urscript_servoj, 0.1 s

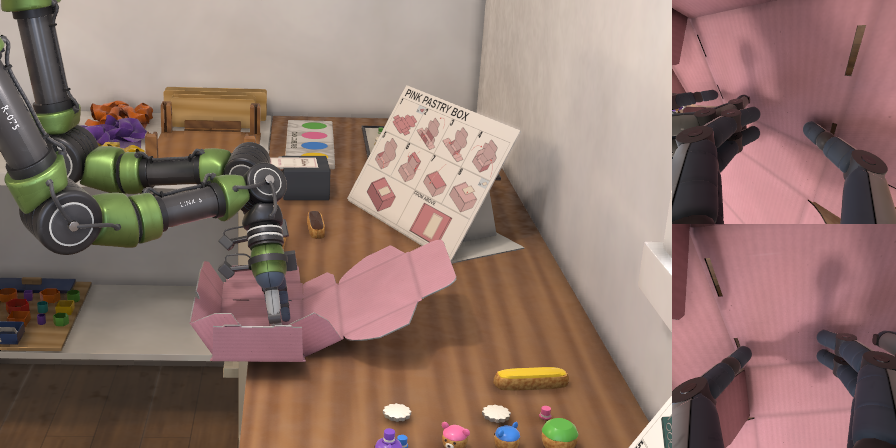R joints -32 15 79 -39 -105 -63, 525 -35 890, 15 2 -99, -3 100 2, 70, tips 0 -44 145, 12 43 147, -12 43 147. L joints -11 1 97 -9 -84 -77, 519 82 894, 22 -55 -80, 12 83 -54, 45, tips 0 29 145, 12 -33 146, -12 -33 146. Torso joints 737. Base. Camera 555 -1640 1690, 4 93 -36, 100 -3 3
servoj([-0.5528, 0.2652, 1.3710, -0.6766, -1.8367, -1.1034]) # right
rq_move(114) # right
set_thumb([0.000, -0.044, 0.145]) # right
set_index([0.012, 0.043, 0.147]) # right
set_middle([-0.012, 0.043, 0.147]) # right
servoj([-0.1920, 0.0138, 1.6879, -0.1576, -1.4739, -1.3474]) # left
rq_move(163) # left
set_thumb([0.000, 0.029, 0.145]) # left
set_index([0.012, -0.033, 0.146]) # left
set_middle([-0.012, -0.033, 0.146]) # left
set_torso([0.737])
set_base([0.000, 0.000, 0.0000])

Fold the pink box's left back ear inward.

servoj([-0.5507, 0.2697, 1.3113, -0.6673, -1.7915, -1.0689]) # right
rq_move(113) # right
servoj([-0.1864, 0.0152, 1.6735, -0.1445, -1.4685, -1.3535]) # left
rq_move(134) # left
set_thumb([0.000, 0.044, 0.147]) # left
set_index([0.012, -0.035, 0.146]) # left
set_middle([-0.012, -0.035, 0.146]) # left
set_base([0.000, 0.000, -0.0003])
